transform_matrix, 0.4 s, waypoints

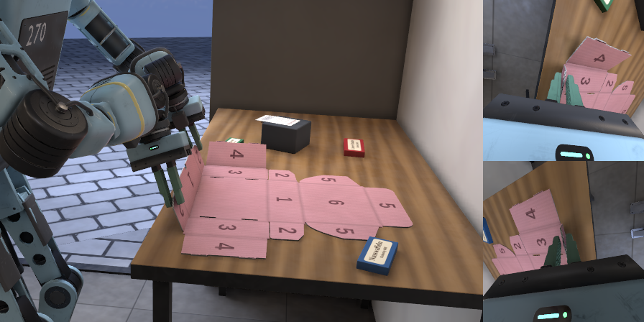R 392 -170 62, 34 -23 -91, -93 5 -36, 12. L 395 185 61, 36 20 -91, 93 0 37, 11. Base. Camera 530 -1164 480, -1 95 -32, 100 3 5
right matrix: -0.126 -0.933 0.336 0.392 -0.973 0.050 -0.228 -0.170 0.196 -0.355 -0.914 0.062; gripper: 0.012
left matrix: -0.072 0.930 0.361 0.395 0.979 -0.003 0.202 0.185 0.189 0.368 -0.911 0.061; gripper: 0.011
base: 0.000 0.000 0.000

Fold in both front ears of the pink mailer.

right matrix: -0.052 -0.933 0.357 0.396 -0.974 -0.032 -0.225 -0.171 0.222 -0.359 -0.906 0.063; gripper: 0.000
left matrix: 0.005 0.926 0.377 0.399 0.976 -0.086 0.199 0.184 0.216 0.367 -0.905 0.063; gripper: 0.000
